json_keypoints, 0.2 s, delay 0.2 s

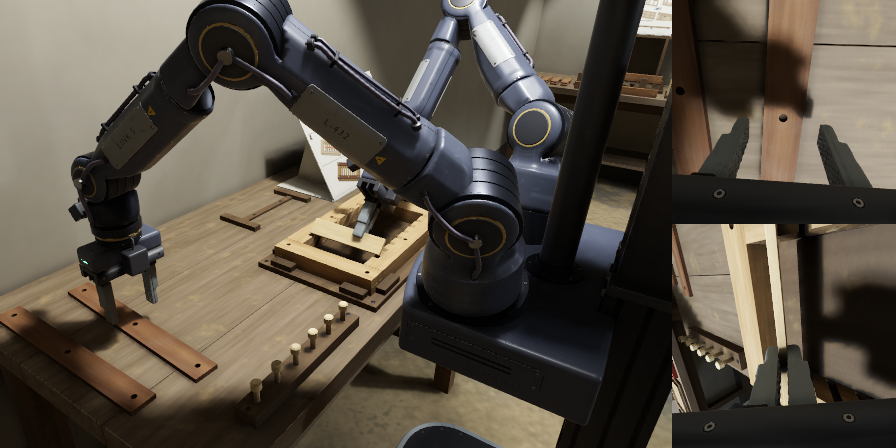R 327 14 891, 0 71 -71, 0 -71 -71, 6. L 519 402 866, 0 0 -100, -6 -100 0, 60. Base. Camera -97 773 1338, 48 -76 -44, -84 -55 2
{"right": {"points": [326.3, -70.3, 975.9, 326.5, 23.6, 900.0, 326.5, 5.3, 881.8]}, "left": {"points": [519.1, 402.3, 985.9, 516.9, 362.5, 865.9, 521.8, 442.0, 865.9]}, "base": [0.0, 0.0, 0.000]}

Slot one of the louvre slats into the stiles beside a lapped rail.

{"right": {"points": [326.3, -64.8, 969.0, 326.6, 27.0, 891.0, 326.6, 12.9, 876.9]}, "base": [0.0, 0.1, 0.000]}
